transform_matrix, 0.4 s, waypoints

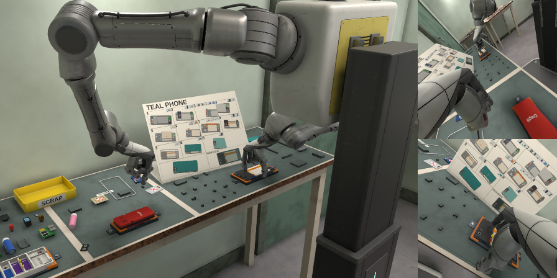R 357 -102 47, -9 1 -100, 99 -4 -9, 50, tips 11 5 134, 16 96 136, 7 47 80, -11 43 71. L 468 301 97, 0 -1 -100, 3 100 -1, 0, tips 22 -48 87, 19 -51 134, 7 -47 80, -11 -44 71. Base. Camera -518 901 697, 69 -62 -37, -66 -75 2
right matrix: 0.041 0.995 -0.095 0.357 0.999 -0.040 0.008 -0.102 0.004 -0.095 -0.995 0.047; gripper: 0.050; thumb: 0.011 0.005 0.134; index: 0.016 0.096 0.136; middle: 0.007 0.047 0.080; ring: -0.011 0.043 0.071
left matrix: -0.999 0.034 -0.004 0.468 0.034 0.999 -0.005 0.301 0.004 -0.005 -1.000 0.097; gripper: 0.000; thumb: 0.022 -0.048 0.087; index: 0.019 -0.051 0.134; middle: 0.007 -0.047 0.080; ring: -0.011 -0.044 0.071
base: 0.000 0.000 0.000

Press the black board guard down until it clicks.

right matrix: 0.037 0.995 -0.095 0.358 0.999 -0.037 0.005 -0.099 0.002 -0.095 -0.995 0.039; thumb: 0.012 0.005 0.134
left matrix: -0.999 0.034 -0.004 0.469 0.034 0.999 -0.006 0.302 0.004 -0.006 -1.000 0.097; thumb: 0.023 -0.048 0.087; index: 0.019 -0.051 0.135; ring: -0.011 -0.043 0.071
